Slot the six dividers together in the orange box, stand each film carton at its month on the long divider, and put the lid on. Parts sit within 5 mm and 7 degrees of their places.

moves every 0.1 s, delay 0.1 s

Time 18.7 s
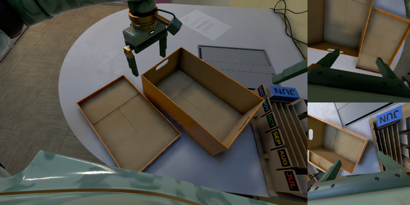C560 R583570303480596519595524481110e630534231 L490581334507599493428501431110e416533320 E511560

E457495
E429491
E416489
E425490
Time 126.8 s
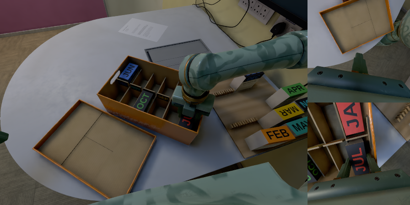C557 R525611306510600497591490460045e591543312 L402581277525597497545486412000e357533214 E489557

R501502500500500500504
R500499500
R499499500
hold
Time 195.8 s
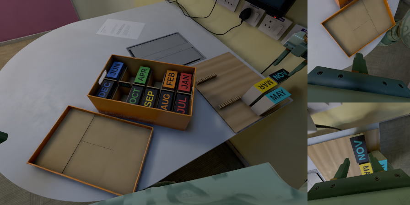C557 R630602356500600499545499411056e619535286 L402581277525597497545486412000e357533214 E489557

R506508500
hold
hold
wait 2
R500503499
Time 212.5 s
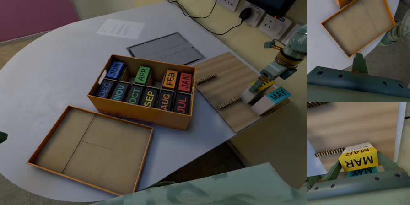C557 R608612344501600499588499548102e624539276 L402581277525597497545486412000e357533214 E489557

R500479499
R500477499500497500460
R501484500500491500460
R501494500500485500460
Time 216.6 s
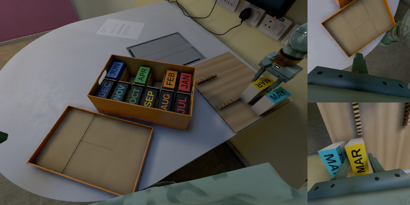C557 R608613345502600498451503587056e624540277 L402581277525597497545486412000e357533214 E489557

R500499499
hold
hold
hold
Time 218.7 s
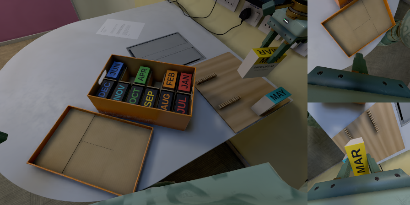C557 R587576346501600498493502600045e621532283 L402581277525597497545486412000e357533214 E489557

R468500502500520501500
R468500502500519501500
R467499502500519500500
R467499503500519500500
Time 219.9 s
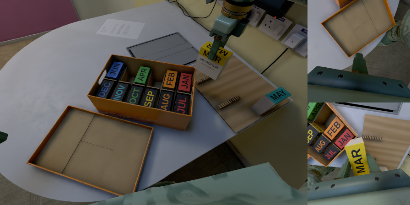C557 R544577351501600500573499568045e600526306 L402581277525597497545486412000e357533214 E489557

R468499502500520501500
R468499502500519500500
R468500502500519500500
R467499502501519500500
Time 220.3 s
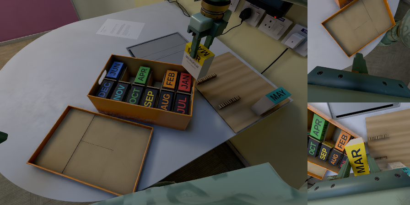C557 R530577352501600500590499544045e590523312 L402581277525597497545486412000e357533214 E489557

R467499502501519500500
R468500502500519501500
R468500502500519501500
R468499503501519500500
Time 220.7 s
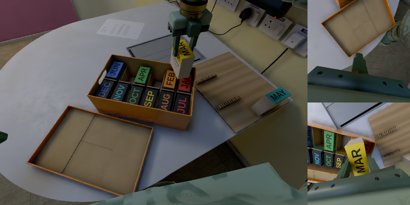C557 R516577353501600500599499517045e579520316 L402581277525597497545486412000e357533214 E489557

R468499502501519500500
R469499502500519500500
R471500502500518500500
R475500502501515500500
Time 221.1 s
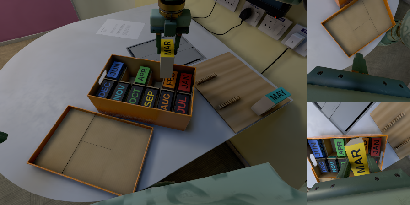C557 R503577354502600500599498489045e566518319 L402581277525597497545486412000e357533214 E489557

R481499501501511501500
R488499500500508501500
R494499500
hold
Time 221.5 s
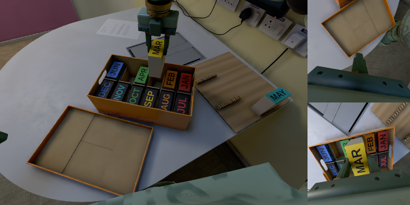C557 R497577355501600500597499477045e560517319 L402581277525597497545486412000e357533214 E489557

hold
hold
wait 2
R501505499
R501513499501501500500
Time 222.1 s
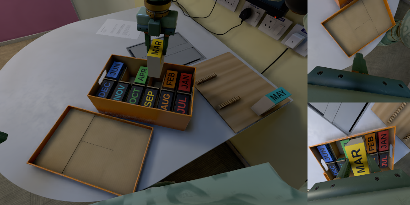C557 R497578355501600500597499477045e560517319 L402581277525597497545486412000e357533214 E489557

R501524499
R501533499
R500538499
R500539499
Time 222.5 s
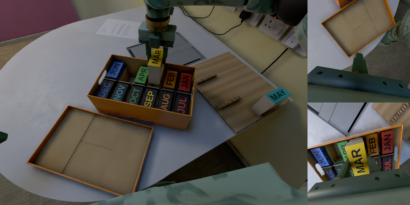C557 R497591354501600501597499476045e560525321 L402581277525597497545486412000e357533214 E489557

R500538499
R500536500
R500530500
R501524500
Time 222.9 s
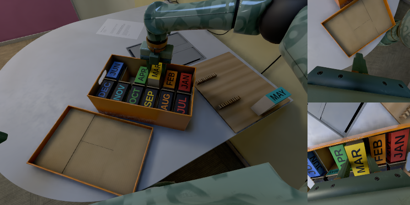C557 R497607355501600501597499476045e559534321 L402581277525597497545486412000e357533214 E489557

R501517499e498507500
R500512499
R500506500
R500502499500500500506
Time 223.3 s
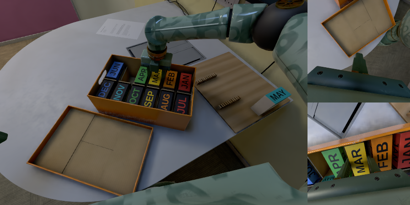C557 R497613355501600501597499476045e558537321 L402581277525597497545486412000e357533214 E489557

hold
hold
hold
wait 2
R500492501
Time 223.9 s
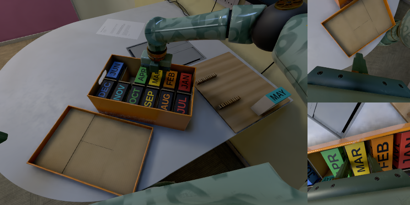C557 R497613354501600501597499476051e558537321 L402581277525597497545486412000e357533214 E489557

R500483501
R500471501
R502463500500500500505
R510458498500502500500
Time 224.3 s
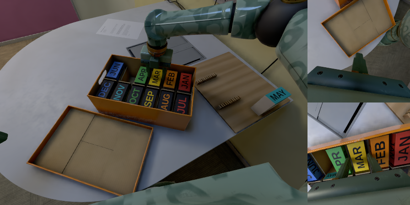C557 R497604355501600501597499476051e559530321 L402581277525597497545486412000e357533214 E489557

R521461495499504500500
R535475492499507500500
R548491489499511500500
R555500488499513500500
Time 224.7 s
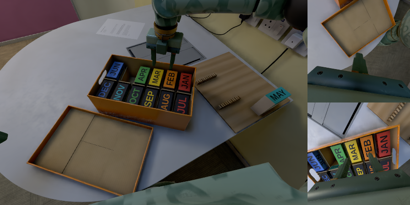C557 R508591353501600501595500469056e574523318 L402581277525597497545486412000e357533214 E489557

R557502488500513500500
R557503487500513499500
R557502487499513499500
R557502488499512500500
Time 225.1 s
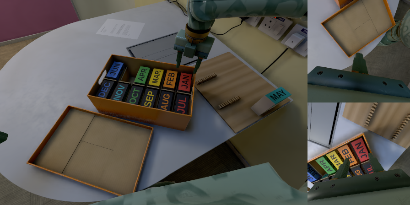C557 R531592348501600501588500452056e594522309 L402581277525597497545486412000e357533214 E489557

R557502488499512500500
R557503487499512499500
R556503487499513499500
R556502488499513499500
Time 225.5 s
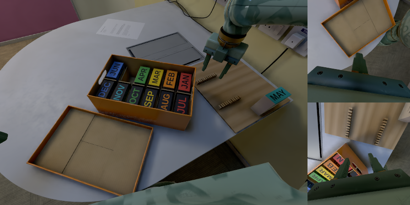C557 R555593343501600500578499437056e612525295 L402581277525597497545486412000e357533214 E489557

R557502488500512499500
R557502488500512500500
R557502488499513500500
R557502488499513499500
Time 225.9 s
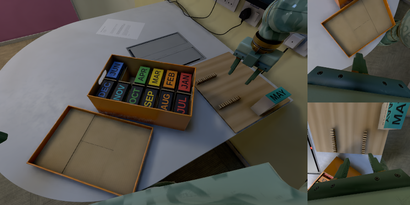C557 R579594338500600500565500424056e623530278 L402581277525597497545486412000e357533214 E489557

R555502488500512499500
R552504489500513499500
R549507490500513499500
R543515492500508499500
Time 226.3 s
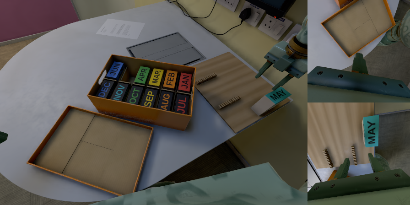C557 R601595333501600499550499413056e629535265 L402581277525597497545486412000e357533214 E489557

R536522493
R525522494
R515516496
R506509498
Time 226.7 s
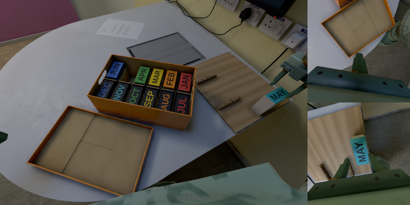C557 R615603330501600499546499411056e630536260 L402581277525597497545486412000e357533214 E489557

R502503500500500500500
hold
hold
hold
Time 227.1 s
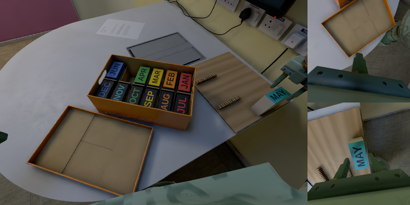C557 R616605330501600499546499411056e630536260 L402581277525597497545486412000e357533214 E489557

R500503499
R500508498
R501512498500501501500
R500514500
R500514500
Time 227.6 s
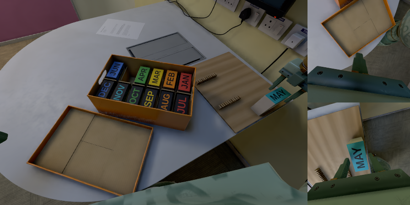C557 R616609329500600499545499411056e630537261 L402581277525597497545486412000e357533214 E489557

R500511499
R500505499
R500501500
hold
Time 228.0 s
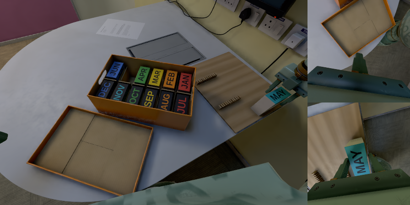C557 R616613329500600499545499411056e630537262 L402581277525597497545486412000e357533214 E489557

hold
R500499499500500500486
hold
R500500500
hold
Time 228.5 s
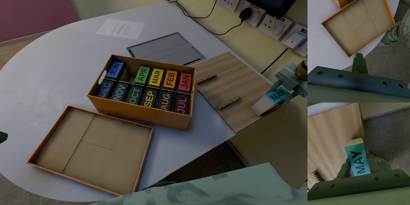C557 R616613329500600499545499411045e630537262 L402581277525597497545486412000e357533214 E489557

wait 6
R500494500
R500485500
R500472500
R500460499
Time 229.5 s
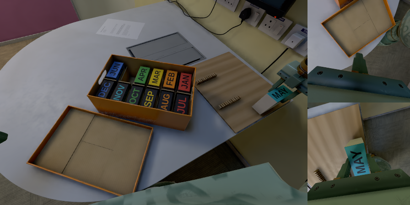C557 R616607329500600499545499411045e630536260 L402581277525597497545486412000e357533214 E489557

R500452499
R499447500
R495446501
R489450502500499499500
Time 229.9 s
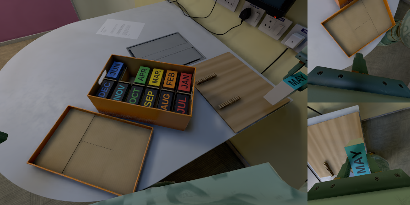C557 R615586329500600499545499411045e630535259 L402581277525597497545486412000e357533214 E489557

R473465506500496499500
R457481509500492500500
R448493511500490500500
R447498511500491500500
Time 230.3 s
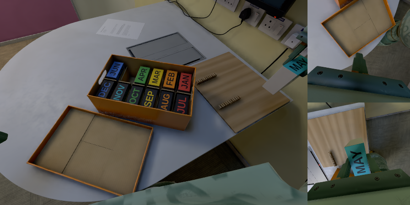C557 R600576333501600500553499415045e628532267 L402581277525597497545486412000e357533214 E489557

R446499511500491500500e488489533
R446500511500491501500e486487533
R446499511500491501500
R447500511500491500500
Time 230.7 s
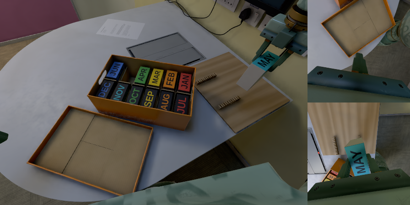C557 R577576338501600500564499423045e622527281 L402581277525597497545486412000e357533214 E489557

R447500511500491500500
R447500511500491501500
R447499511500491501500
R447499511501491500500
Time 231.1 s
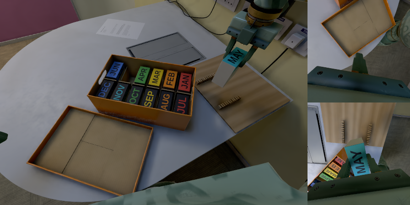C557 R555576343501600499573499432045e610524297 L402581277525597497545486412000e357533214 E489557

R446499511501492500500
R446500512501492501500
R447500512500491501500
R447499512500491500500
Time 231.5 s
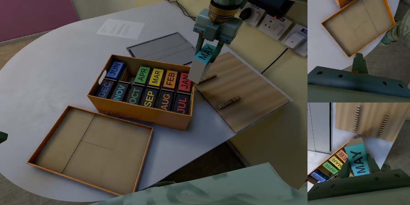C557 R532577348501600500581499442045e593522310 L402581277525597497545486412000e357533214 E489557

R447499511501491500500
R446499512501491501500
R447499512501491501500
R447500512501491500500
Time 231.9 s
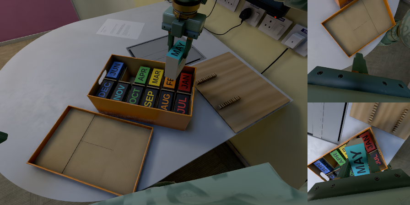C557 R512577352501600500587499452045e578521316 L402581277525597497545486412000e357533214 E489557

R447500512501491500500
R446499512501491501500
R447499512501491501500
R448500512501492500500
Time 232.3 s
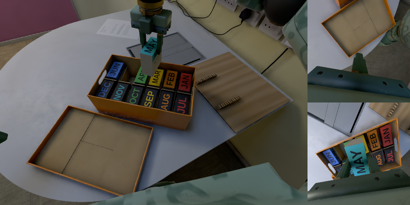C557 R490577357501600500593499463045e555522321 L402581277525597497545486412000e357533214 E489557

R452500512501492500500
R458499510501493500500
R470499507501495501500
R481499505501497501500
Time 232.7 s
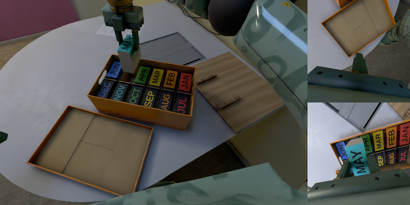C557 R469577361502600501597499474045e526526316 L402581277525597497545486412000e357533214 E489557

R491499504501498500500
hold
hold
hold
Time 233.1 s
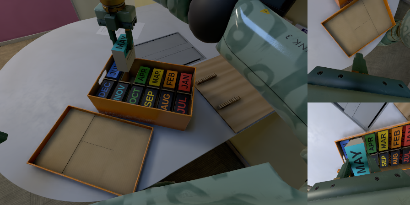C557 R467577362502600501597499476045e520526314 L402581277525597497545486412000e357533214 E489557

R501499500
hold
hold
R501505499
R502513498500501501500
